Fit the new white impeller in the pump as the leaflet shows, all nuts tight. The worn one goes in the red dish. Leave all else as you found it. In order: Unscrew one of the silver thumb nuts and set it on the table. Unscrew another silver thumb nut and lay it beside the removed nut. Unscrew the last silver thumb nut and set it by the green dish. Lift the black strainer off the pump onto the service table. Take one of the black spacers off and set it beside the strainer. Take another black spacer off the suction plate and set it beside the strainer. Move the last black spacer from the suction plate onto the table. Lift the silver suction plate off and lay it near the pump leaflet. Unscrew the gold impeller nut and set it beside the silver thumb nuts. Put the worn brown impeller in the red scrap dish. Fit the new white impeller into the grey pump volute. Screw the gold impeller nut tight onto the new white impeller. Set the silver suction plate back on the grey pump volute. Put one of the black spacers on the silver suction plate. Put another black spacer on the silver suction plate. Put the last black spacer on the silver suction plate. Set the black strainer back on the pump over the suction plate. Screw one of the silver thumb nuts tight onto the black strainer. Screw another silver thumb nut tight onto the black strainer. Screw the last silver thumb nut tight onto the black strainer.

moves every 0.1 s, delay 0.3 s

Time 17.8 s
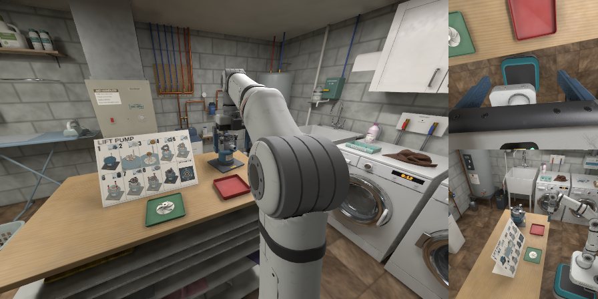C522 R508550381501600500595500532110e523521294

hold
R500499500
R500496500e500496500
R500491500e500491500
R500487500e500486500
R500483500e500482500
R500479500e500479500
R500475500e500478500
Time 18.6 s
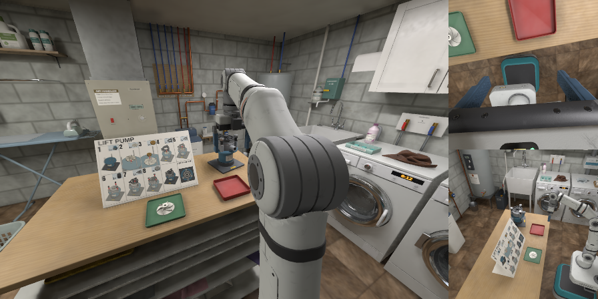C522 R508550381501600500595500532110e523521294

R500472500e500478502
R500473500e500478501
R500477500e500478500
R500479499e500478499
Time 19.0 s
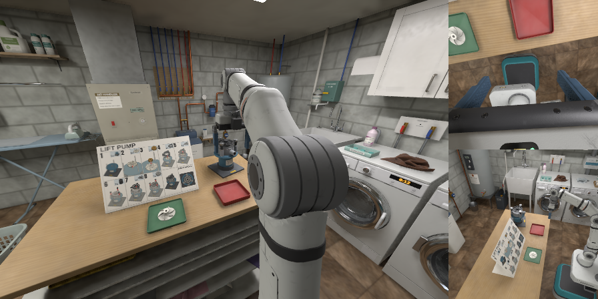C522 R508550381501600500595500532110e523521294

R500479499e500478499
R500478500e500478500
R500477500e500478501
R500478500e500478500
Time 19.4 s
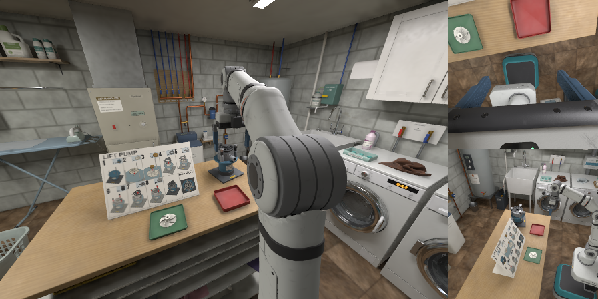C522 R508549381501600500595500532110e523521295

R500478500e500478500
R500479500e500478500
R500478500e500478500
R500479500e500478499
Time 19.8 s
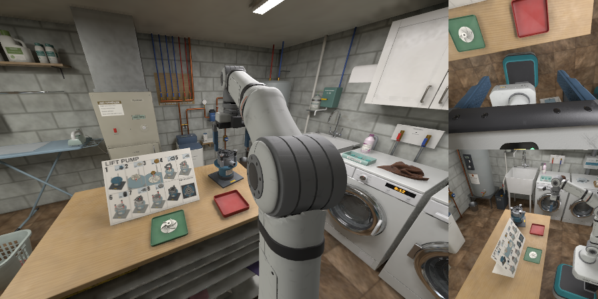C522 R508549381501600500595500532110e523521295

R500477500e500478500
R500479500e500478500
R500478500e500478500
R500478500e500478500
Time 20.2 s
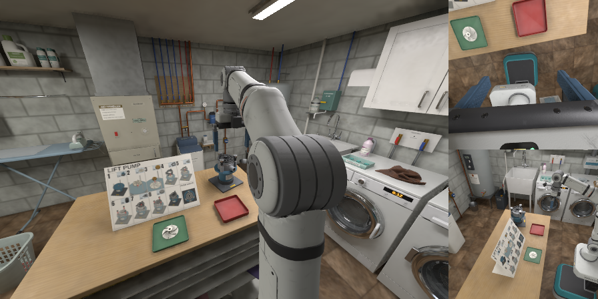C522 R508549381501600500595500532110e523521295

R500477500e500478500
R500478500e500478500
R500478500e500478499
R500478499e500478500
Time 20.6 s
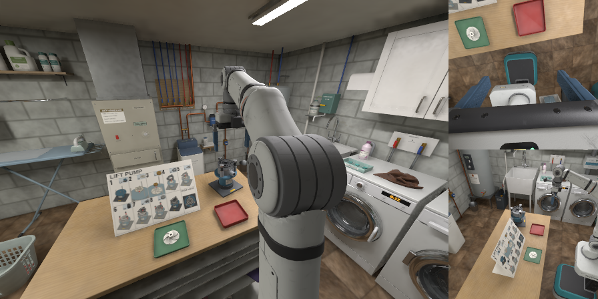C522 R508549381501600500595500532110e523521295

R500479499e500478499
R500478500e500478500
R500478500e500478500
R500478500e500478500
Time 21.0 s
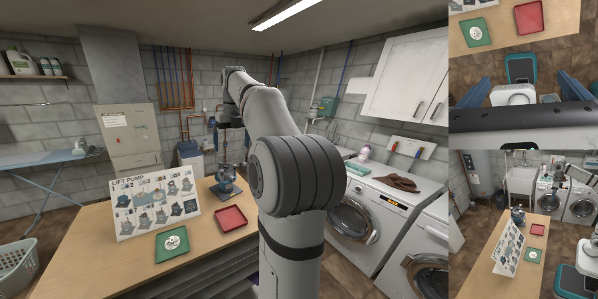C522 R508549381501600500595500532110e523521295

R500479500e500478499
R500481500e500478499
R500485500e500479498
R500490500e500485498
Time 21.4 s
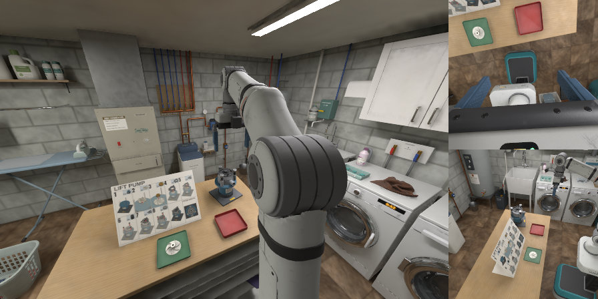C522 R508549381501600500595500532110e523521295

R500494500e500493499
hold
hold
hold
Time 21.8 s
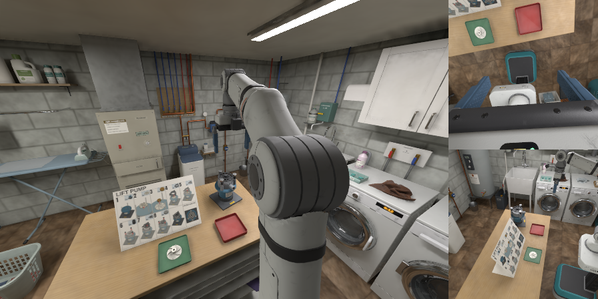C522 R508551381501600500595500532110e523521294

hold
B501500497
B504500486
B508500468
R501500501 B512499448
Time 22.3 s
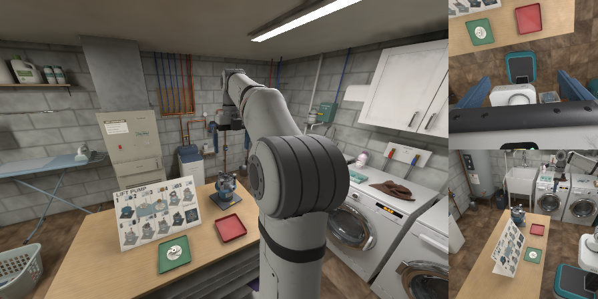C522 R508551381501600500595500532110e523521294

R502500501 B515499429
R502500501 B517498415
B518497406
R501500501 B518496404
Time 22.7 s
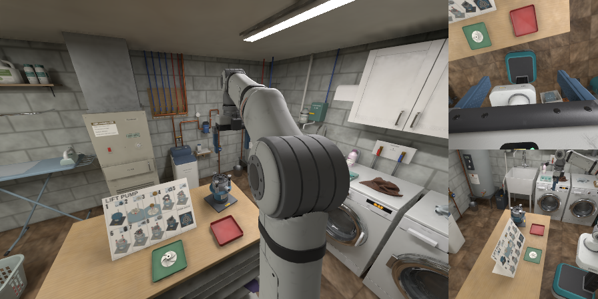C522 R508550381501600500595499532110e523521293

R501500500 B516496410
B514495424
B510492446
R500500501 B505492468
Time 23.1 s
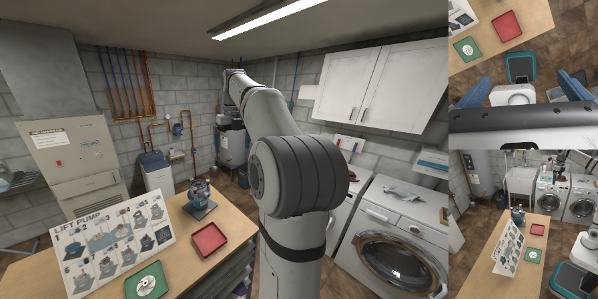C522 R508551381501600500595500532110e523521293

R498499498 B503490490
R498498496 B507489508
B514489528
R499501503 B522490551
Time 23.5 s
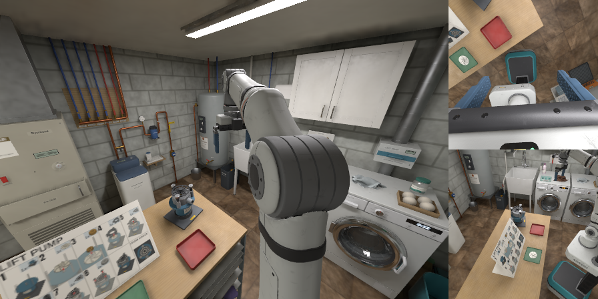C522 R508551381500600500595500532110e523521293

B527492579
R497500500 B532493601
B534496617
R498500500500499500500 B536498626
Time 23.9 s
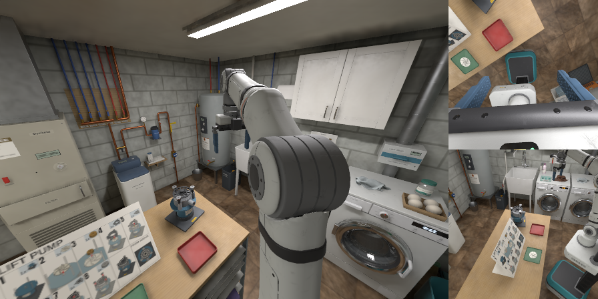C522 R508551381500600500595500532110e524521292

R497501501 B535499628
B534500624
B531503610
B525504591
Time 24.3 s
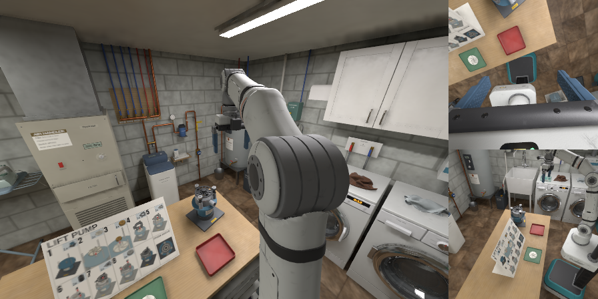C522 R507551381501600500595500532110e525521292

B516504570
R505498497 B508506542
hold
R500500500500501500500
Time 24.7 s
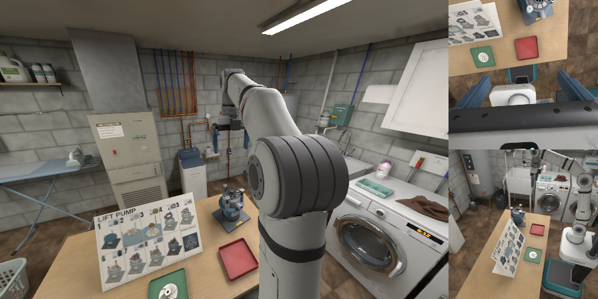C522 R507551381501600499595499532110e524521293

R503500499
hold
hold
hold
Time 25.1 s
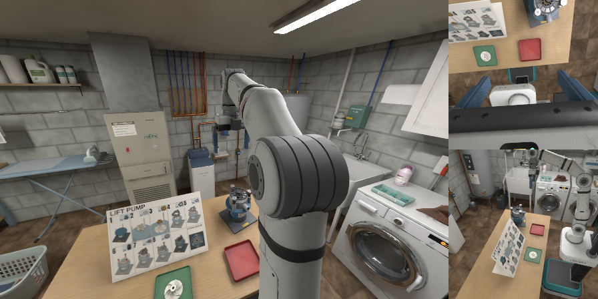C522 R507550381501600500595499532110e523521294

hold
hold
R502507506500510500500 B500500500
R504516514500523501500
R506527524500537501500
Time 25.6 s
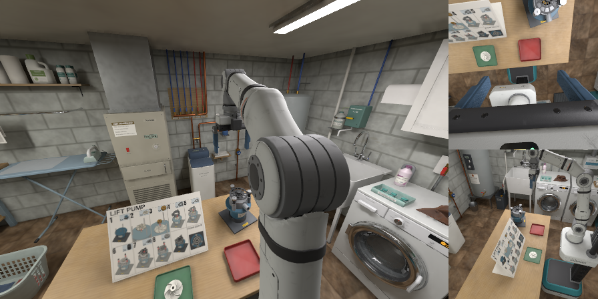C522 R508551381501600500595500531110e523521294

R509534530500547500500
R510538534500553500500
R510539535500555500500
R510539535500555500500
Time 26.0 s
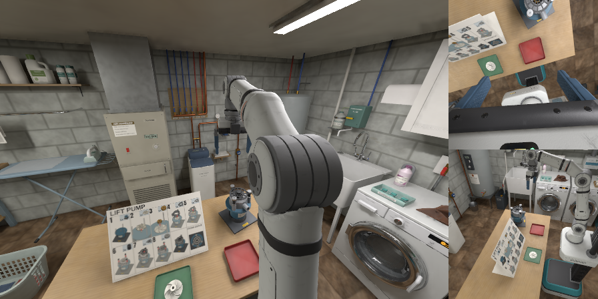C522 R509557386500600500600500502110e523522297

R510539534500555500500
R510539534500556500500
R510539535500556500500
R510539535500556500500
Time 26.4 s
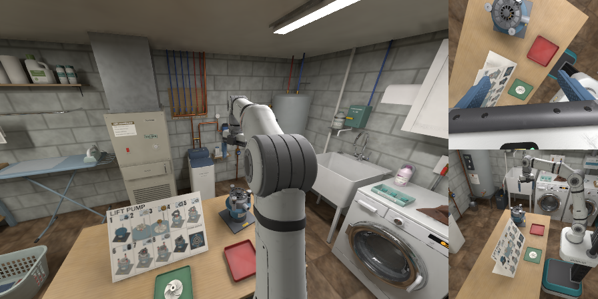C522 R513573400500600500573500432110e523526309

R510539535501556500500
R510539534501556500500
R510539534500555500500
R509538533500553500500
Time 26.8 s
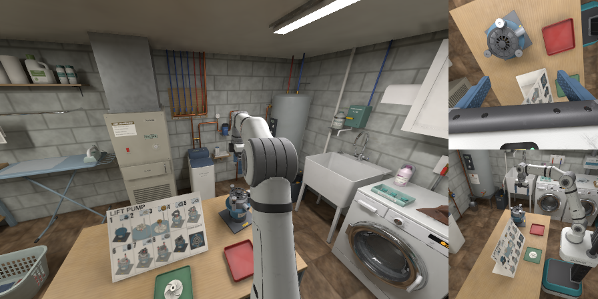C522 R517589415500600499501499400110e524532322

R508536531500550500500
R507527524500540500500
R505518516500527500500
R503509508501514500500
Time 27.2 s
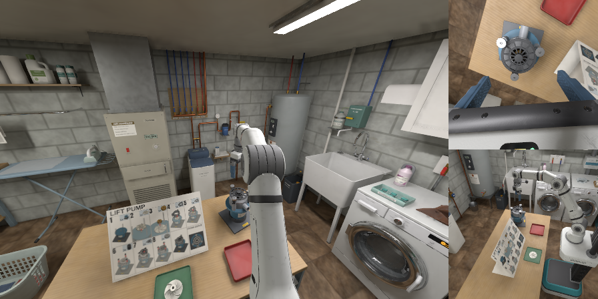C522 R521606429500600500430500429110e525542336

hold
hold
hold
R497506493500500499460
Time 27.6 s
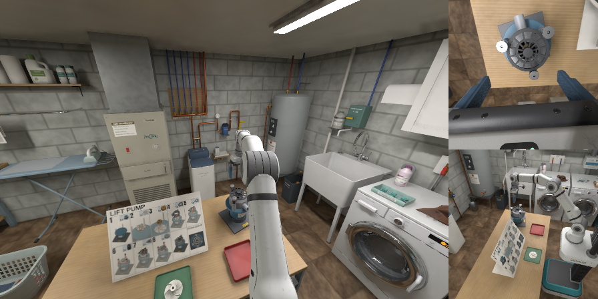C522 R523615437500600500407499464110e526548344

R493513485500501499460
R488522475500502500460
R486527470500502500460
R486531468500502500460
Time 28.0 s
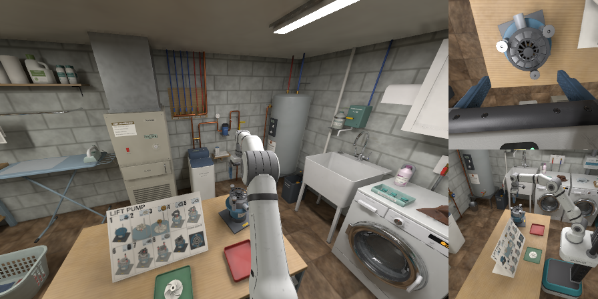C522 R523616436500600500406500465110e525547343

R486529469500502500460
R489523474500502500465
R492515482
R496508491
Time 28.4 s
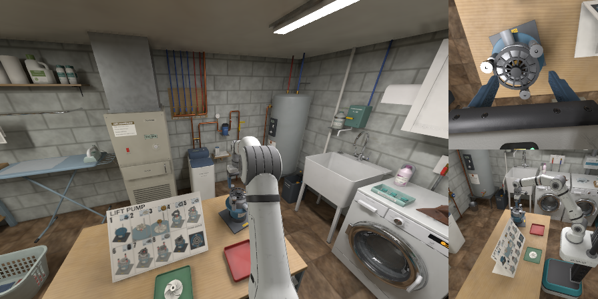C522 R517626425501600500405501468077e523541335

hold
hold
hold
hold
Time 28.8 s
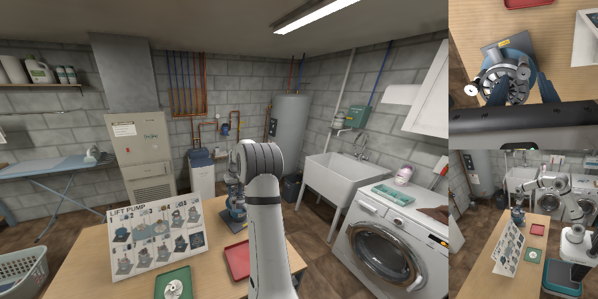C522 R514634417501600501405501469042e522538331

R500507500
R500514500
R500517500
R500515500499501500500
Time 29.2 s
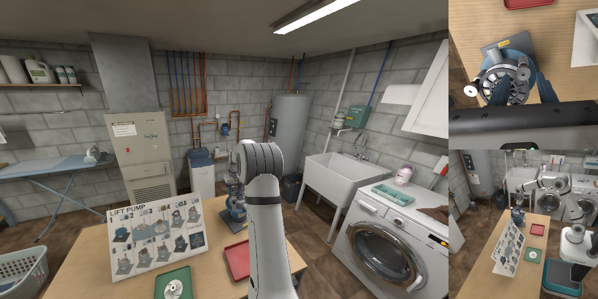C522 R514634417501600501405501469042e522538331

R500509500
hold
R500500500
R500500499501500500460
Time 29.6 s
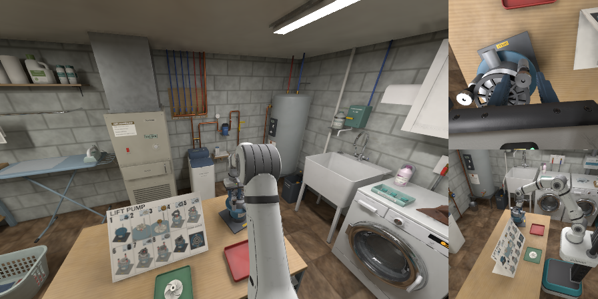C522 R514640417501600500405500470042e522539334

R500500500500500500460
R500499500500500500460
R500499500500500501465
hold
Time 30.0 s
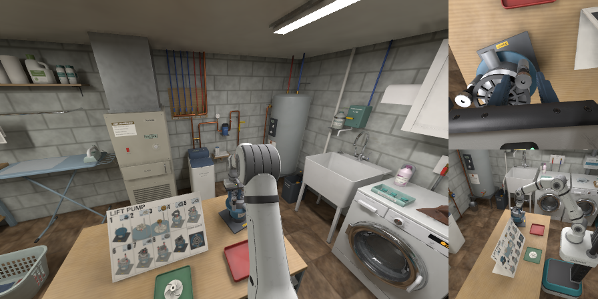C522 R514641417501600500405501470039e522540334

hold
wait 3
R500500499500476500500
R500500499500453500500
R501500499500442500500
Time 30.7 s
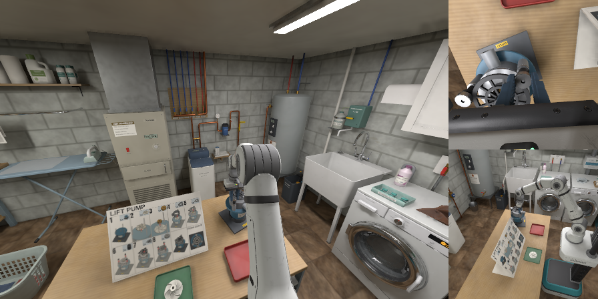C522 R514641417500600500405500470025e522540334

R501500499500442500500
R501500500500442500500
R501500500501442500500
R501499500501442500500
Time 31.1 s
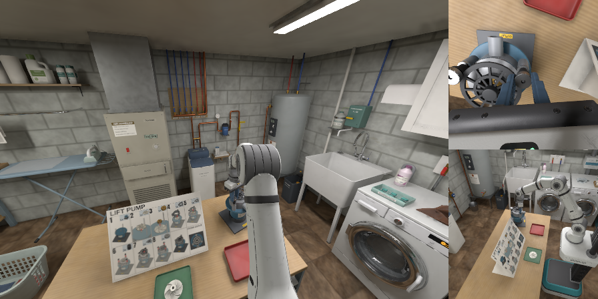C522 R514641417500600500433500426025e522540334

R501497500501442500500
R501496500500442499500
R501495500501442499500
R500495500501442500500
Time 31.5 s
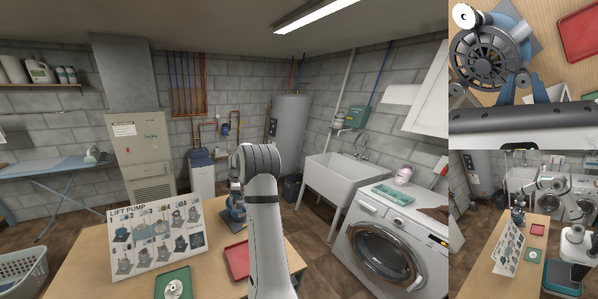C522 R514641417500600500509500400025e522540334

R500495500500442500500
R500495500500442500500
R500495500501442500500
R500495500501442500500
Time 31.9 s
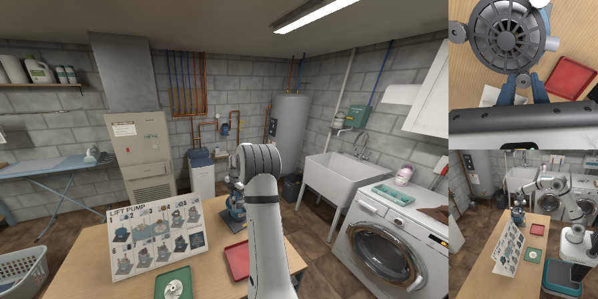C522 R514641417500600500580500440024e522540333

R500496500501442500500
R500496500501442500500
R500496500501442500500
R500496500501442500500
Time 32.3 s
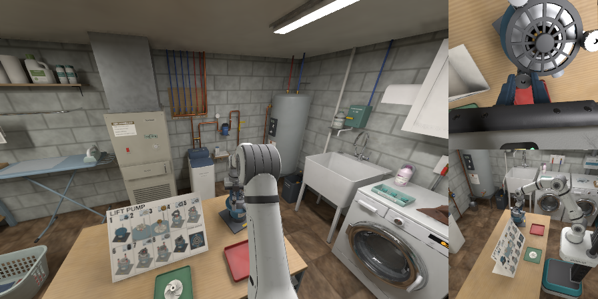C522 R514641417500600500598500519024e522540334

R500496500501442500500
R500496500501442500500
R500496500501441500500
R500496500501441500500
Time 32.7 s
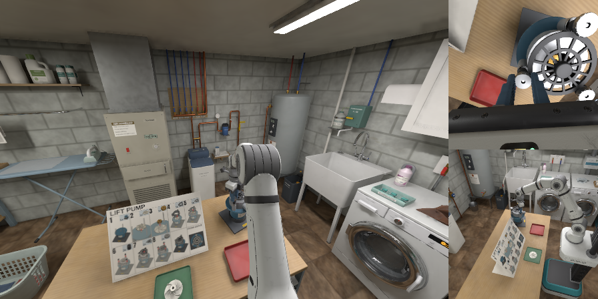C522 R514641417500600500552500585024e522540334

R500496500501442500500
R500496500501442500500
R500496500501442500500
R500496500501442500500
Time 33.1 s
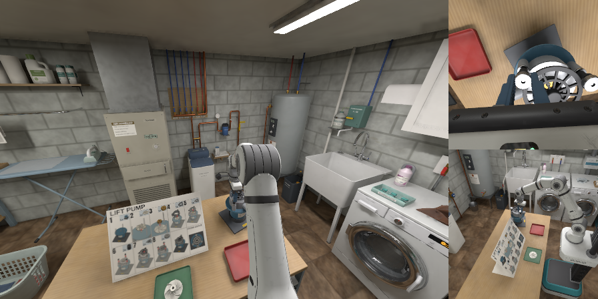C522 R514640417500600500471501596024e522540334

R500496500501446500500
R500496500500465501500
R500496500500486501500
hold
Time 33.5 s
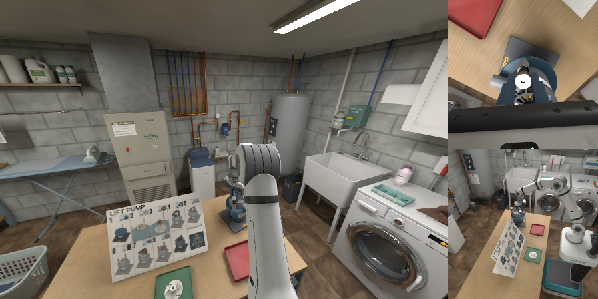C522 R514640417501600500410501543024e522540334

hold
R500496500501501500510
hold
hold
